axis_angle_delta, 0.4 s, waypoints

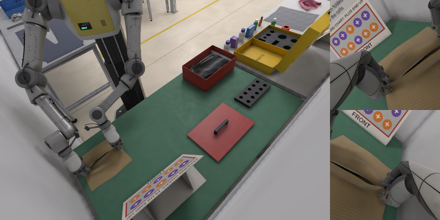R 770 -154 838, 0 0 -100, 85 52 0, 1, tips 17 43 132, 25 59 135, 6 60 134, -11 46 60. L 669 12 839, 6 4 -100, -85 -52 -7, 0, tips 15 -32 134, 24 -48 134, 6 -48 134, -11 -47 61. Base. Camera 1139 336 1727, -61 -2 -79, 12 99 -11

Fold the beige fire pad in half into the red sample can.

right position: 0.0 0.2 1.4; rotation: 0.41 0.00 -0.91 0.8; gripper: 0.0; thumb: 0.0 0.8 -0.3; index: -0.1 -0.5 -0.2; middle: 0.0 -0.4 -0.2; ring: 0.0 0.0 0.0
left position: 0.0 0.0 1.2; rotation: 0.01 -0.98 -0.19 0.1; gripper: 0.0; thumb: 0.1 -1.3 -0.3; index: -0.1 0.3 -0.1; middle: 0.0 0.5 -0.3; ring: 0.0 0.0 0.0
base: 0.0 0.0 -0.1
